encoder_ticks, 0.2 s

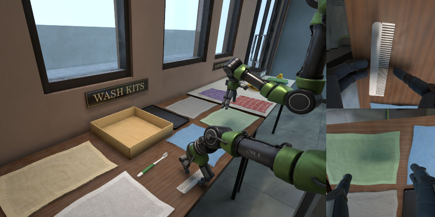R joints 13 -11 119 -39 -96 -111, 378 -359 154, 0 0 -100, 0 100 0, 126, tips 0 -75 146, 12 74 147, -12 74 147. L joints -21 -33 110 -16 -39 -156, 291 162 8, -1 0 -100, 100 -9 -1, 49, tips 0 34 130, 12 -33 132, -12 -33 132. Torso joints 738. Base. Camera 52 669 546, 58 -71 -41, -76 -64 4
2195,1925,3405,1606,958,780,126,0,-75,146,12,74,147,-12,74,147,1813,1671,3301,1869,1599,275,49,0,34,130,12,-33,132,-12,-33,132,738,0,0,2048

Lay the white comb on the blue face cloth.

2195,1925,3405,1606,958,780,126,0,-75,146,12,74,147,-12,74,147,1809,1671,3297,1865,1602,282,49,0,33,130,12,-33,131,-12,-33,131,738,0,0,2048
